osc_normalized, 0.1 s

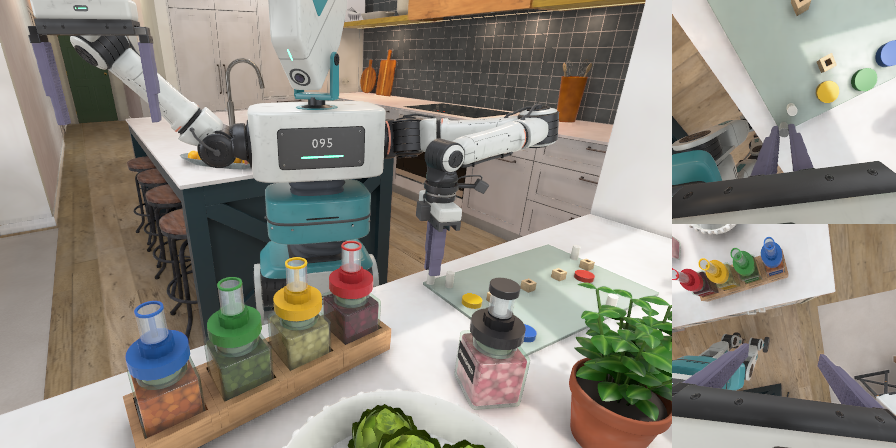R 342 -376 408, 0 0 -100, 0 -100 0, 128. L 313 225 50, 0 0 -100, 100 -4 0, 17. Base. Camera 1067 -139 500, -91 17 -39, 18 98 0

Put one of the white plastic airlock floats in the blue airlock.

[0.000, 0.000, 0.000, 0.000, 0.000, 0.000, -1.00, 0.000, 0.000, 0.081, 0.000, 0.000, 0.000, 0.81, 0.000, 0.000, 0.000]
